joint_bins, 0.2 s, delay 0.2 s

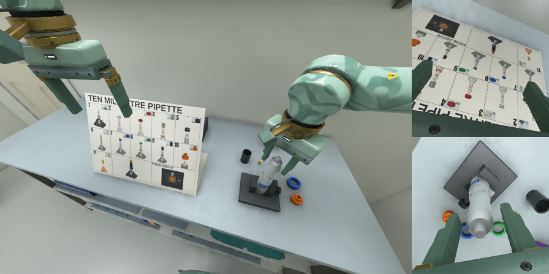R joints 122 42 -101 123 -108 102 -88, 416 -155 178, 0 0 -100, 71 71 0, 48. L joints 157 53 -119 113 164 -116 91, 413 261 320, 0 0 -100, 1 100 0, 110. Torso joints 248. Base. Camera 186 8 485, 71 7 -70, 10 -99 0

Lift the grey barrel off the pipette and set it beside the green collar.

126 128 127 128 126 126 129 111 128 128 128 128 128 128 128 255 128 128 128 128
